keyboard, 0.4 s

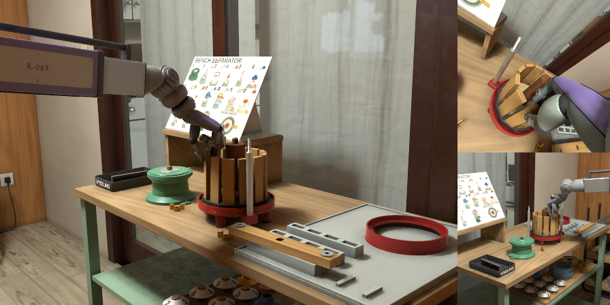R -61 281 1342, 1 100 -2, 96 0 30, 7, tips 16 35 122, 23 58 122, 7 56 122, -8 29 63, -17 31 56. Base. Camera 456, 0 20 98, 100 2 0

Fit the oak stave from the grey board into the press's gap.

> f3 s1 k1 x7 thumb 0 -4 2 index 0 2 0 middle 0 2 1
